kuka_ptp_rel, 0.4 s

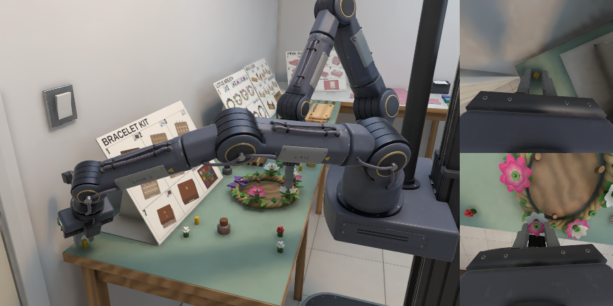R joints -52 44 0 115 -20 38 54, 281 72 78, 0 0 -100, 25 -97 0, 30. L joints 31 69 10 31 0 56 -63, 707 450 28, 44 -25 -87, -49 -87 0, 21. Torso joints 504. Base. Camera 111 1046 549, 32 -88 -36, -94 -34 -1

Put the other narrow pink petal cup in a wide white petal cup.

R: PTP_REL {A1 0.09, A2 0.67, A3 -0.26, A4 0.15, A5 -0.21, A6 -0.85, A7 0.04}
R: GRIP(27.9)
L: PTP_REL {A1 -0.04, A2 -0.08, A3 -0.02, A4 0.21, A5 0.00, A6 -0.12, A7 0.06}
